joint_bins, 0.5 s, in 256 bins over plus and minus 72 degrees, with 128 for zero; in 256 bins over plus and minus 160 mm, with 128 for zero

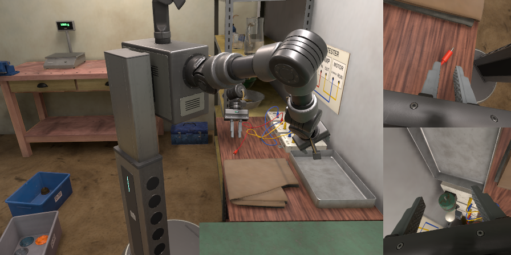R joints 32 115 -87 133 13 -10 31, 341 -527 155, 73 12 -67, -61 55 -57, 77. L joints 76 -6 -95 93 -59 8 -123, 312 -162 73, -42 -41 -81, -75 66 5, 22. Torso joints 754. Base. Camera -604 -981 672, 57 71 -41, 77 -63 -3

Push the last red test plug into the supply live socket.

128 128 128 128 128 128 128 178 128 126 126 125 129 131 119 52 128 128 128 128
